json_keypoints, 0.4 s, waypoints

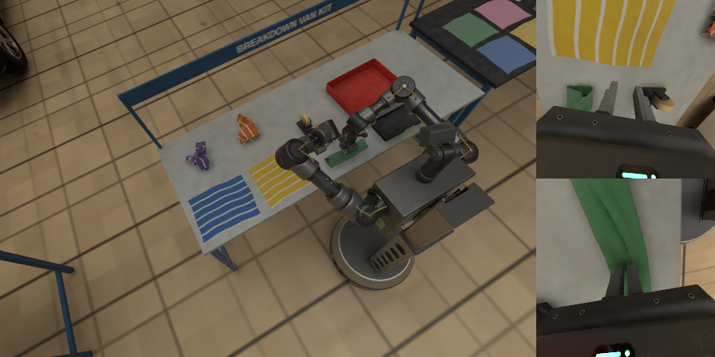R 449 19 28, 0 0 -100, -100 4 0, 8. L 514 207 146, 37 1 -93, 93 1 37, 28. Base. Camera -134 696 1407, 43 -15 -89, -48 -87 -9
{"right": {"points": [448.8, 18.3, 148.0, 462.6, 18.3, 28.0, 434.9, 19.4, 28.0]}, "left": {"points": [469.3, 206.1, 256.8, 536.6, 207.0, 154.6, 492.0, 206.7, 136.6]}, "base": [0.0, 0.0, 0.000]}

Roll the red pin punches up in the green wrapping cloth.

{"right": {"points": [439.9, 19.2, 146.0, 454.3, 18.7, 26.0, 425.4, 19.8, 26.0]}, "left": {"points": [470.4, 206.2, 257.5, 536.6, 206.9, 154.6, 491.9, 206.5, 137.0]}, "base": [-0.7, 0.0, 0.000]}
